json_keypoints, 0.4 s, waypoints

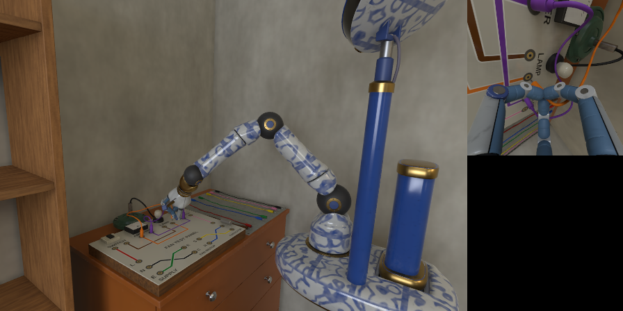R 658 189 994, 63 -15 -76, 70 -31 64, 3, tips 0 -10 130, 6 1 133, -11 4 132. Base. Camera -158 940 1439, 55 -81 -18, -82 -57 4
{"arm": {"points": [582.7, 207.0, 1085.2, 650.1, 192.8, 986.3, 666.2, 185.6, 1000.9], "thumb": [0.0, -10.5, 130.4], "index": [5.6, 1.2, 132.8], "middle": [-11.5, 3.9, 132.1]}, "base": [0.0, 0.0, 0.000]}

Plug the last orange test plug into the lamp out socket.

{"arm": {"points": [587.2, 201.0, 1076.3, 653.4, 189.5, 976.4, 667.8, 182.9, 988.7], "thumb": [0.0, -8.5, 129.2], "index": [-3.2, -1.2, 126.3], "middle": [-3.2, 1.9, 127.3]}, "base": [0.1, -0.1, 0.000]}
